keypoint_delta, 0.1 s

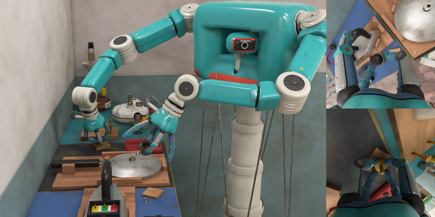R -250 585 1532, 16 92 36, 91 -28 29, 22, tips 0 -18 123, 19 0 123, 0 17 123, -16 0 123. L -47 461 1139, -53 85 -4, -10 -2 100, 21, tips 0 16 123, 75 0 122, 0 -19 122, -75 0 122. Base. Camera 617, 0 29 96, 100 0 0

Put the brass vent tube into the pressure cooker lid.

R501483500513495504484504495t500524485i467500478m500468477r530500478 L500499500502501486499501515t500486493i500500499m500520489r500500500 B500500500
